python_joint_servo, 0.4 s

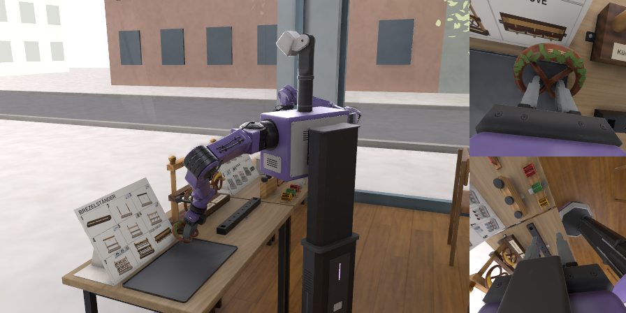R joints 80 61 118 118 40 142 -107, 431 -239 373, 0 0 -100, -95 -32 0, 35. L joints 96 113 33 133 6 56 67, 286 418 56, 36 16 -92, 50 -86 5, 33. Torso joints 825. Base. Camera -1174 1157 792, 81 -54 -24, -56 -83 -1
right.servo_j([1.401, 1.057, 2.065, 2.053, 0.701, 2.470, -1.863])
right.gripper.move(0.035)
left.servo_j([1.670, 1.967, 0.583, 2.326, 0.105, 0.976, 1.174])
left.gripper.move(0.033)
torso.move(0.825)
base.move(0.000, 0.000, 0.000)

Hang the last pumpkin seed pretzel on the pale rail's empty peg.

right.servo_j([1.400, 1.058, 2.066, 2.055, 0.701, 2.471, -1.863])
left.servo_j([2.300, 2.114, -0.190, 2.349, -1.052, 1.348, 1.425])
left.gripper.move(0.030)
